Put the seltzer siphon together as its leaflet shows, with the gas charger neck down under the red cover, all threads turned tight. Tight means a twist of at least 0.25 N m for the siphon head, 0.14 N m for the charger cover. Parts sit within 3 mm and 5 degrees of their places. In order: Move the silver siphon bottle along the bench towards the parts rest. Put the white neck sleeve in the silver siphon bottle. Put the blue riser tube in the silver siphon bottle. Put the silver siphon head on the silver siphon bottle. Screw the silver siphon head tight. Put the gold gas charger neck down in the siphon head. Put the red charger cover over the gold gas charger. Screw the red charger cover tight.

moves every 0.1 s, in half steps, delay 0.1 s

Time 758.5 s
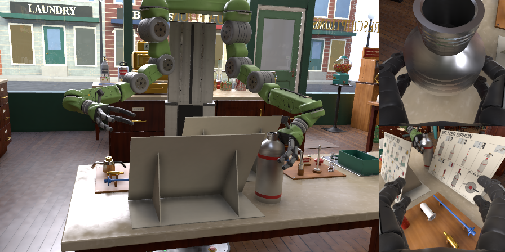C512 R435564571588524459458500409114t518435647i518565647m482565647r482435647e436532647 L575586536436564457445500583089t519556647i518451647m482450647r482553647e578525628

Lt500474498i500541492m500543491r500456492
Lt500476498
L500496502
L500488502i500542491
L499476504m500543491
L499464506
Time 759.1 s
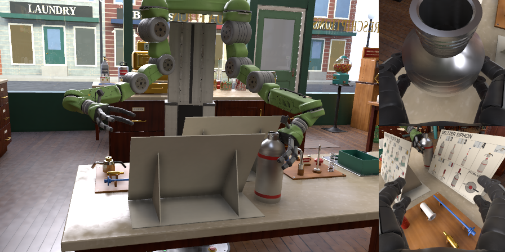C512 R435564570588524459458500409114t518435647i518565647m482565647r482435647e436532647 L575585536436564458445500583083t519551647i518452647m482451646r482550646e578525628

L502460510
L502462512
L500468510500500500500
L500482508
hold
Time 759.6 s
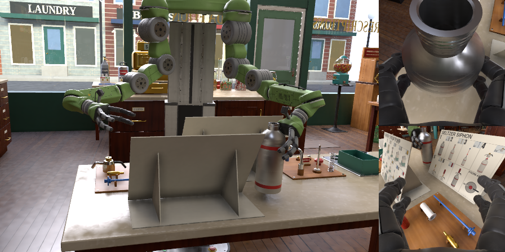C512 R435564571588524459458500409114t518435647i518565647m482565647r482435647e436532647 L575577538437565457444500583083t519551647i518452647m482451646r482550646e577523631

L500496502
hold
hold
hold
L496474513
L494452520
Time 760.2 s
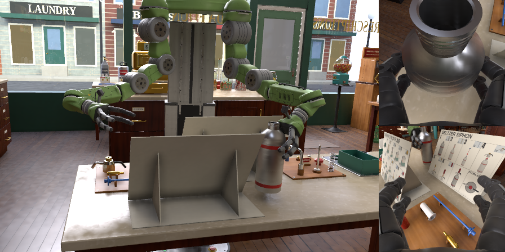C512 R435564570588524459458500409114t518435647i518565647m482565647r482435647e436532647 L575577538436564458444500583083t519551647i518452647m482451646r482550646e577523631

Re500498498 L494438524e490496520
L491434526
L485428525
L474424525
L455426519500500502500
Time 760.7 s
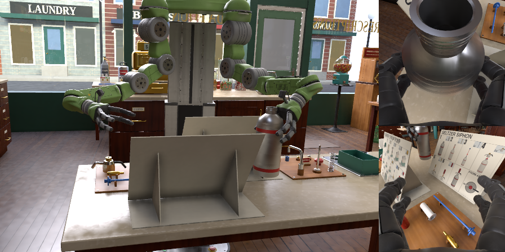C512 R435564571588524459458500409114t518435647i518565647m482565647r482435647e436532647 L572560544437565457444500583083t519551647i518452647m482451646r482550646e572521639

L433436513
L418450506
L410462499500498500500
L409472493
L409480491498498502500
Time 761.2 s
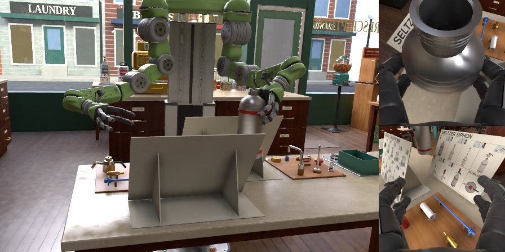C512 R435564571588524459458500409114t518435647i518565647m482565647r482435647e436532647 L555548546438565457443500582083t519551647i518452647m482451646r482550646e564519644

L407484492
L407486494498498502500
L407486496
L408486498498498500500
L407486502500498500500
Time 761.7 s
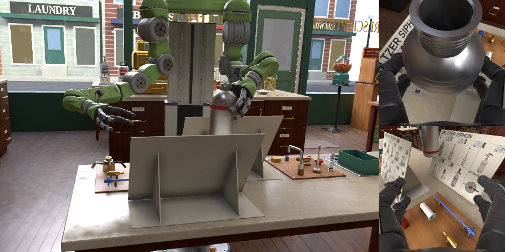C512 R435564570588524459458500409114t518435647i518565647m482565647r482435647e436532647 L527545543438565455441500581083t519551647i518452647m482451646r482550646e555520646

L408486508500498502500
L409488512498498502500
L409488516498498500500
L410486519498498500500
L411486525500498502500
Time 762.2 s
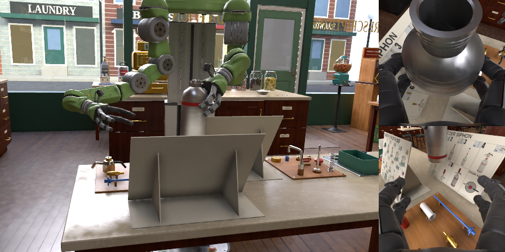C512 R435564570588524459458500409114t518435647i518565647m482565647r482435647e436532647 L501543545440565454439500580083t519551647i518452647m482451646r482550646e549521649

L412486529500498502500
L413486533498498500500
L413486535498498500500
L415486537
L421486536
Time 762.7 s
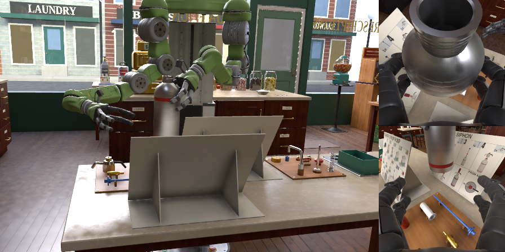C512 R435564570588524459458500409114t518435647i518565647m482565647r482435647e436532647 L479541551441565452438500578083t519551647i518452647m482451646r482550646e544520651

L427488533500498502500
L442490526
L459492520
L480492512
hold
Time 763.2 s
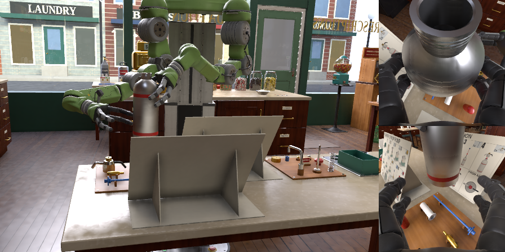C512 R435564570588524459458500409114t518435647i518565647m482565647r482435647e436532647 L461539558441565452436500577083t519551647i518452647m482451646r482550646e539519651

hold
hold
hold
hold
L505496505
hold
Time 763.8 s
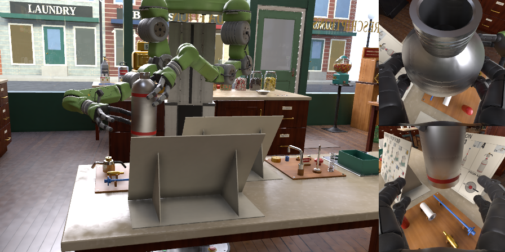C512 R435564570588524459458500409114t518435647i518565647m482565647r482435647e436532647 L460539559441564452437500577083t519551647i518452647m482451646r482550646e539519651

L505494503
hold
hold
hold
B498498502
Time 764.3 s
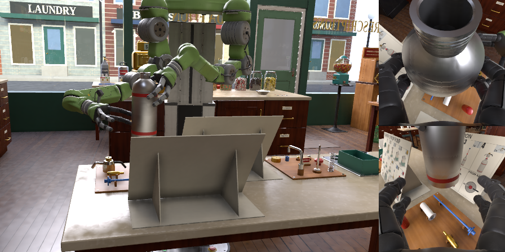C512 R435564570588524459458500409114t518435647i518565647m482565647r482435647e436532647 L460539559441564452437500577083t519551647i518452647m482451646r482550646e539519651

B496493506
B493488511
B490483515
B486478520
B484473524
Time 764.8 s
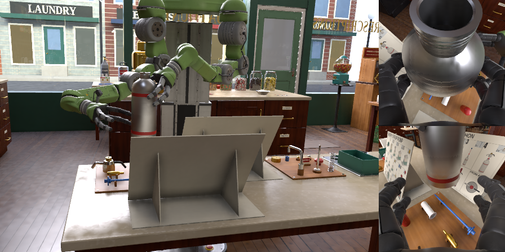C512 R433564571589524462461500408114t518435647i518565647m482565647r482435647e432532647 L459539560442564450434499575083t519551647i518452647m482451646r482550646e535519655

B481469528
B479465532
B476461535
B475457539
B473453542
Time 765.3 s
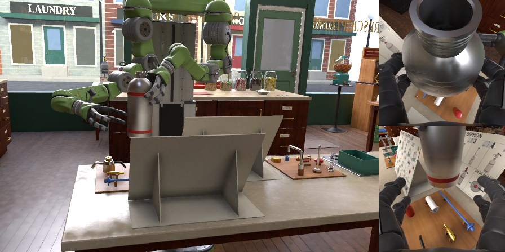C512 R427564573594524475474500404114t518435647i518565647m482565647r482435647e415532648 L454539566450564442425500566083t519551647i518452647m482451646r482550646e516519670

B471450545
B468447548
B467444550
B467441552
B466439554
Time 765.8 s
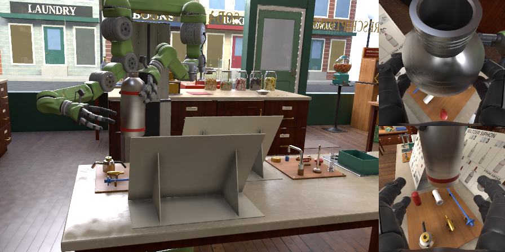C512 R418564574597524490490500401114t518435647i518565647m482565647r482435647e397532647 L446539572460564435415500553083t519551647i518452647m482451646r482550646e494519683

B465438556
B464436557
B463435557
B463435558
B463436558
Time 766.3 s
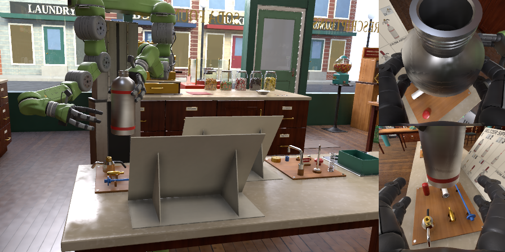C512 R408564573596524511511500401114t518435647i518565647m482565647r482435647e371532640 L435539577474564428406500533083t519551647i518452647m482451646r482550646e458519695

B463436557
B464437556
B465437556
B466439554
B466441553
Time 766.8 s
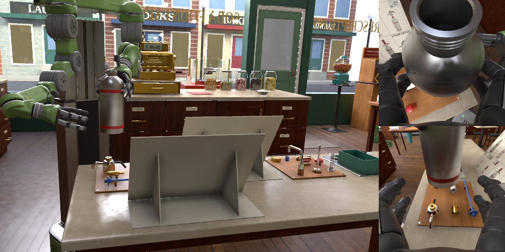C512 R397564571592524531532500405114t518435647i518565647m482565647r482435647e348532628 L424539580490564424401500512083t519551647i518452647m482451646r482550646e421519700

B467444550
B469447548
B471450545
B472453542
B474457539
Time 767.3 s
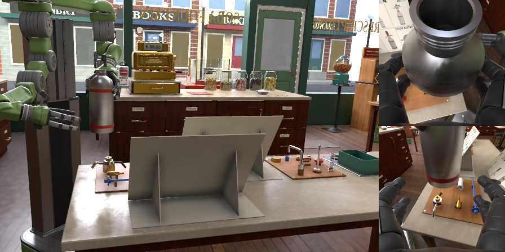C512 R388564566584524548550500413114t518435647i518565647m482565647r482435647e326532611 L412539580505564424400500493083t519551647i518452647m482451646r482550646e382519697

B477461536
B479464532
B481469528
B484474524
B487478520
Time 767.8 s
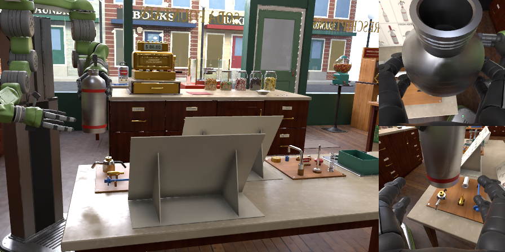C512 R384564562578524557559500419114t518435647i518565647m482565647r482435647e318532601 L406539579514564425402500482083t519551647i518452647m482451646r482550646e365519693

B490483515
B493488511
B496493506
hold
B500497502
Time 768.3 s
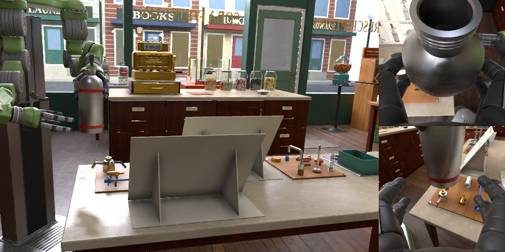C512 R382564561576524561562500422114t518435647i518565647m482565647r482435647e315532596 L404539578517564425403500478083t519551647i518452647m482451646r482550646e356519690

B501491504
B502485507
B504479509
B505473511
B505468513
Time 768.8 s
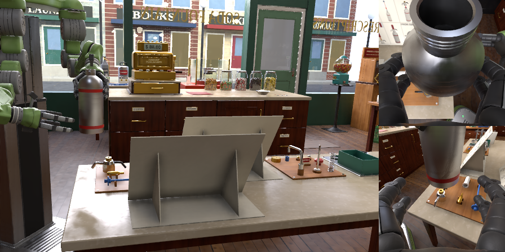C512 R383564556574524562564500423114t518435647i518565647m482565647r482435647e315532590 L405538574519564426403500475083t519551647i518452647m482451646r482550646e355519685

B506463515
B507459518
B508454520
B508451521
B509448522
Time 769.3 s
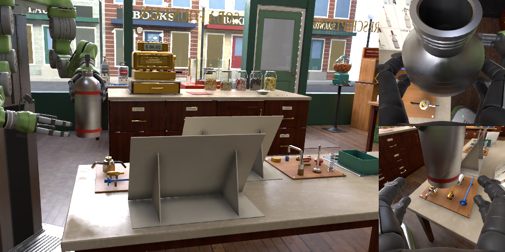C512 R386564539570524567569500428114t518435647i518565647m482565647r482435647e316532570 L407539559523564427405500469083t519551647i518452647m482451646r482550646e350519667

B510445524
B510442525
B510439526
B511439526
B511438526
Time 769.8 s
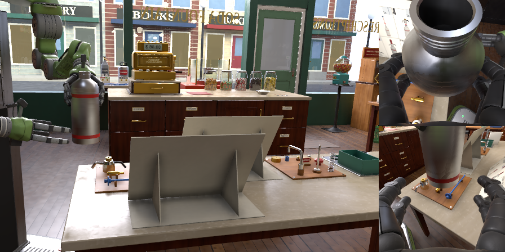C512 R394564513563524574576500435114t518435647i518565647m482565647r482435647e321532535 L412539535531564430409500460083t519551647i518452647m482451646r482550646e344519635

B511438526
B511438527
B511439526
B511441525
B510443524
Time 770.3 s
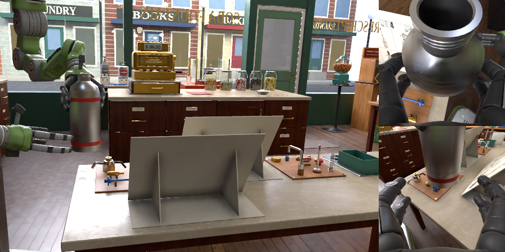C512 R402564491556524579582500442114t518435647i518565647m482565647r482435647e327532509 L418539514537564433412500452083t519551647i518452647m482451646r482550646e342519611

B510445524
B509448523
B508452521
B507456518
B507460517
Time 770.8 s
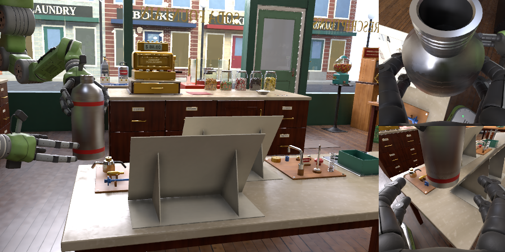C512 R413564470549524584587500450114t518435647i518565647m482565647r482435647e337532479 L427539495543564437417500444083t519551647i518452647m482451646r482550646e342519582

B506465515
Li501541492m501543491r501458493 B505470513
B504475510
B503481508
B502487506
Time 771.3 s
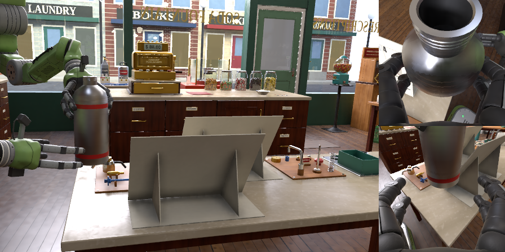C512 R419564460545524586589500454114t518435647i518565647m482565647r482435647e342532467 L432539485545564439420500440083t519551647i518452647m482451646r482550646e343519570

B501492504
hold
hold
hold
hold
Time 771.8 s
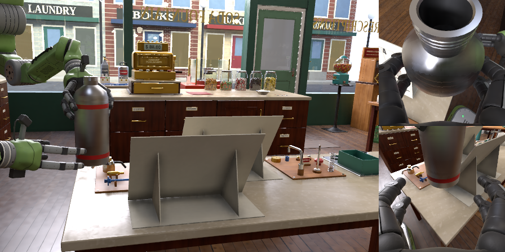C512 R420564459544524586589500454114t518435647i518565647m482565647r482435647e344532463 L432539484546564439420500440083t519551647i518452647m482451646r482550646e343519566

hold
hold
R498506500e500508500 L496504503e500506500
R496520503e500522500 L497518505e500522500
R497534505e502536500 L497534505e500536500
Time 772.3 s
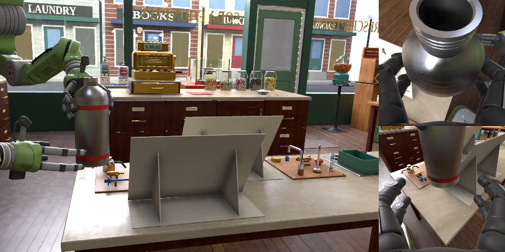C512 R420565459544524586589500454114t518435647i518565647m482565647r482435647e344532463 L433540484546564439420500440083t519551647i518452647m482451646r482550646e343520566

R498546502e502544498 L496542503e500542500
R498550502e502548498 L496548503e500546500
R498546500e502546500 L496544503e500546500
R496538501e500542500 L496536503e502544500
R496526503e498536500 L496522503e504536497
